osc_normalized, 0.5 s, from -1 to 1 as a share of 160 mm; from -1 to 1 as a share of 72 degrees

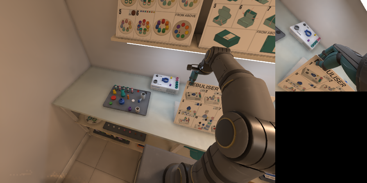R 505 11 257, -21 0 -98, 98 -1 -21, 0, tips 13 34 103, 21 43 105, 5 43 105. Base. Head 17 49. Camera 14 182 662, 63 19 -75, 29 -96 0

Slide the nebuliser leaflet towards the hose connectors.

[-0.166, -0.360, -0.003, 0.000, 0.000, 0.000, 1.00, 0.000, 0.000, 0.000, 0.000, 0.000, 0.000, 0.000, 0.000, 0.000, 0.000, 0.000, 0.000, 0.000, 0.000]
